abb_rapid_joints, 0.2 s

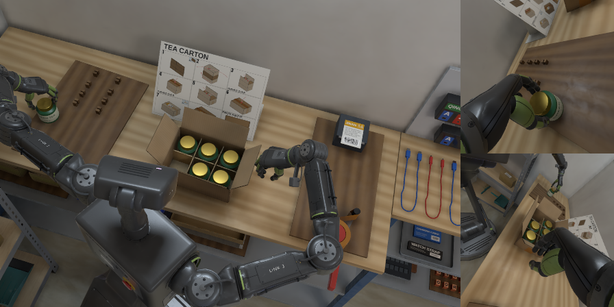R joints 99 36 -90 82 130 -79 -63, 472 -92 245, -1 0 -100, -32 95 0, 18, tips 15 30 125, 21 63 125, 4 63 125, -12 64 121, -28 66 109. L joints 94 99 -117 34 146 -78 -96, 199 757 94, -1 0 -100, -93 36 1, 62, tips 15 -8 125, 23 -85 126, 7 -85 126, -10 -40 66, -21 -39 59. Torso joints 426. Base. Camera -219 -421 1582, 43 30 -85, 66 -75 7
T_ROB_R: MoveAbsJ [99.2,35.5,-90.4,82.0,129.8,-78.7,-63.5], vmax, fine, tool0;
T_ROB_R: g_MoveTo 17.8;
T_ROB_R: Set_thumb [14.8,30.4,124.7];
T_ROB_R: Set_index [21.2,63.0,125.4];
T_ROB_R: Set_middle [3.9,63.4,124.9];
T_ROB_R: Set_ring [-12.2,64.4,121.4];
T_ROB_R: Set_little [-28.1,66.3,109.5];
T_ROB_L: MoveAbsJ [94.4,98.8,-117.0,34.3,146.3,-77.9,-96.1], vmax, fine, tool0;
T_ROB_L: g_MoveTo 62.4;
T_ROB_L: Set_thumb [15.2,-7.9,124.7];
T_ROB_L: Set_index [23.3,-85.3,125.5];
T_ROB_L: Set_middle [6.6,-85.3,125.5];
T_ROB_L: Set_ring [-10.1,-40.3,66.1];
T_ROB_L: Set_little [-21.2,-39.4,59.3];
Set_torso [425.7];
Set_base [0.0,0.0,0.0];

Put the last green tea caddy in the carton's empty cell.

T_ROB_R: Set_thumb [14.7,30.3,124.5];
T_ROB_R: Set_index [21.1,62.9,125.5];
T_ROB_R: Set_middle [3.9,63.6,125.0];
T_ROB_R: Set_ring [-12.2,64.8,121.4];
T_ROB_R: Set_little [-27.9,67.0,109.4];
T_ROB_L: MoveAbsJ [94.4,98.8,-117.4,34.3,146.6,-77.8,-96.2], vmax, fine, tool0;
T_ROB_L: g_MoveTo 40.5;
T_ROB_L: Set_thumb [15.3,-18.9,124.7];
T_ROB_L: Set_index [23.3,-74.3,125.5];
T_ROB_L: Set_middle [6.6,-73.3,125.5];
T_ROB_L: Set_ring [-10.1,-40.3,66.3];
T_ROB_L: Set_little [-20.8,-39.4,59.3];
Set_base [0.1,0.0,0.0];
